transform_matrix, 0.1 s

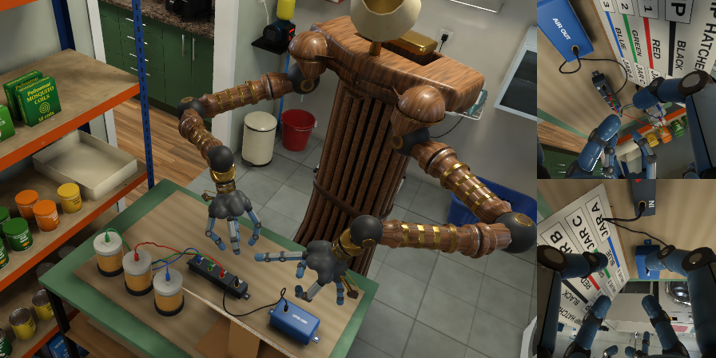R 662 55 275, 8 44 -89, -78 59 22, 69, tips 0 -45 179, 44 0 179, 0 44 179, -45 0 179. L 655 306 320, 31 -37 -87, 77 64 0, 28, tips 0 24 163, 146 0 157, 0 -24 163, -147 0 157. Base. Camera 1339 731 1364, -58 -50 -65, -71 69 11
right matrix: -0.620 -0.780 0.082 0.662 -0.680 0.587 0.439 0.055 -0.391 0.217 -0.895 0.275; gripper: 0.069; thumb: 0.000 -0.045 0.179; index: 0.044 0.000 0.179; middle: 0.000 0.044 0.179; ring: -0.045 0.000 0.179
left matrix: -0.562 0.765 0.313 0.655 0.668 0.643 -0.374 0.306 -0.488 -0.002 -0.873 0.320; gripper: 0.028; thumb: 0.000 0.024 0.163; index: 0.146 0.000 0.157; middle: 0.000 -0.024 0.163; ring: -0.147 0.000 0.157
base: 0.000 0.000 0.000

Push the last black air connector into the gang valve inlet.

right matrix: -0.572 -0.810 0.129 0.665 -0.635 0.537 0.556 0.052 -0.520 0.236 -0.821 0.304; index: 0.045 0.000 0.179
left matrix: -0.562 0.765 0.313 0.655 0.668 0.644 -0.374 0.305 -0.488 -0.001 -0.873 0.321; index: 0.145 0.000 0.158; ring: -0.146 0.000 0.157
